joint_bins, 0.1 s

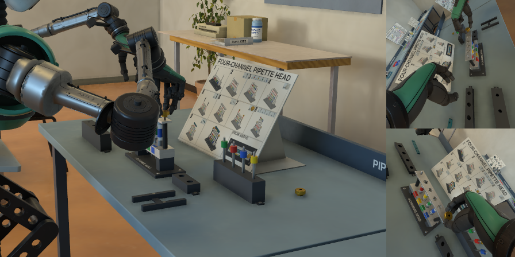R joints 70 46 -51 124 59 -86 35, 466 -81 176, 0 -2 -100, 87 50 -1, 19, tips 15 28 124, 24 61 126, 6 63 125, -10 41 61, -22 40 55. L joints 88 68 -64 106 106 -72 -24, 490 218 217, 0 -1 -100, -49 87 -1, 33, tips 15 -23 125, 23 -71 125, 6 -71 126, -10 -40 66, -21 -39 60. Torso joints 230. Base. Camera -206 -1621 548, 43 87 -24, 90 -44 0

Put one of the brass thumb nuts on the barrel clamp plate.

128 128 128 128 128 128 128 12 128 128 128 128 128 128 128 128 128 128 128 128 128 128 128 128 128 128 128 128 128 128 90 128 128 128 128 128 128 128 128 128 128 128 128 128 128 128 128 128 128 128
